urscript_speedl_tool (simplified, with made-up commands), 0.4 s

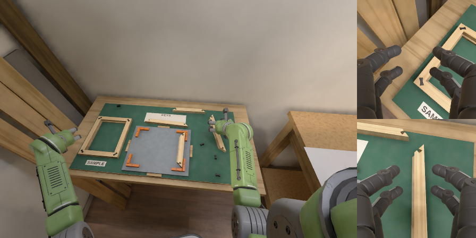R 207 680 550, -11 67 73, 99 0 15, 46, tips 18 -31 147, 18 31 146, -18 31 146, -18 -31 146. L -514 622 422, -40 68 62, 84 0 54, 44, tips 18 30 146, 18 -30 147, -18 -30 147, -18 30 147. Base. Head -10 49. Camera 767, 0 76 65, 100 0 0

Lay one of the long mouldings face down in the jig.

right: speedl(in_tool([-0.013, 0.010, 0.002, -0.01, 0.01, 0.01]), a=5)
right: rq_move(162)
right: set_thumb([0.000, 0.000, 0.000])
right: set_index([0.000, 0.000, 0.000])
right: set_middle([0.000, 0.000, 0.000])
right: set_ring([0.000, 0.000, 0.000])
left: speedl(in_tool([-0.001, 0.000, 0.002, 0.00, 0.00, 0.00]), a=5)
left: rq_move(165)
left: set_thumb([0.000, 0.000, 0.000])
left: set_index([0.000, 0.000, 0.000])
left: set_middle([0.000, 0.000, 0.000])
left: set_ring([0.000, 0.000, 0.000])
set_base([0.000, 0.000, 0.000])
set_head([0.00, 0.00])
